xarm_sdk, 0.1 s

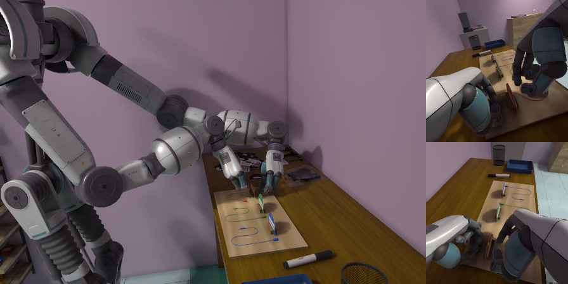R 648 92 50, 40 35 -85, 9 -94 -34, 6, tips 24 40 134, 27 77 135, 9 55 93. L 714 97 7, -36 -11 -93, -20 98 -4, 0, tips 25 -48 133, 28 -65 135, 9 -56 80. Base. Camera 622 -949 535, -8 96 -28, 99 6 -8
right.set_servo_cartesian([647.8, 91.7, 50.2, -158.0, -23.7, -3.8])
right.set_gripper_position(40)
right.move_thumb(23.8, 39.7, 133.6)
right.move_index(26.7, 76.8, 134.9)
right.move_middle(8.7, 54.6, 93.0)
left.set_servo_cartesian([714.0, 97.4, 7.2, -177.5, -21.8, -169.6])
left.set_gripper_position(0)
left.move_thumb(24.7, -48.2, 133.0)
left.move_index(28.4, -64.7, 135.3)
left.move_middle(8.7, -55.7, 79.9)
base.move(0.0, 0.0, 0.0)

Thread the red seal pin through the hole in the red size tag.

right.set_servo_cartesian([648.7, 91.6, 50.5, -158.0, -23.7, -3.8])
right.set_gripper_position(41)
right.move_thumb(23.9, 39.9, 133.4)
right.move_index(26.8, 76.4, 134.9)
right.move_middle(8.7, 54.7, 93.1)
left.set_servo_cartesian([716.8, 101.9, 6.7, -177.5, -21.8, -167.1])
left.move_thumb(24.6, -54.7, 130.4)
left.move_index(29.3, -58.2, 131.8)
left.move_middle(8.7, -55.8, 79.8)
base.move(0.0, -0.2, 0.0)
